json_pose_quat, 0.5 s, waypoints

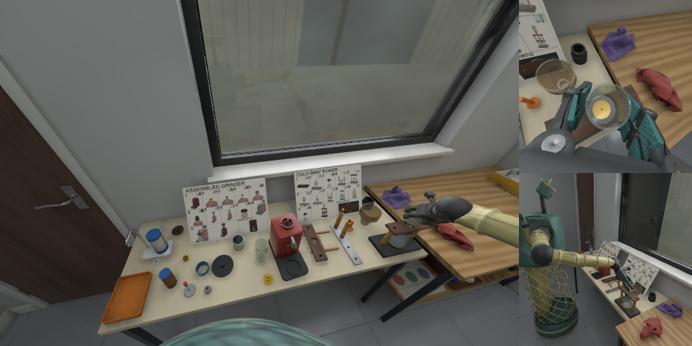R 818 -499 221, 59 -12 -80, -19 -98 0, 55. Base. Camera 134 24 840, 76 23 -60, 29 -96 0
{"arm": {"position": [0.818, -0.499, 0.221], "rotation": [0.031, 0.944, -0.090, 0.317], "gripper": 0.055}, "base": [0.000, 0.000, 0.000]}

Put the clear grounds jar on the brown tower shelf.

{"arm": {"position": [0.813, -0.499, 0.212], "gripper": 0.048}}
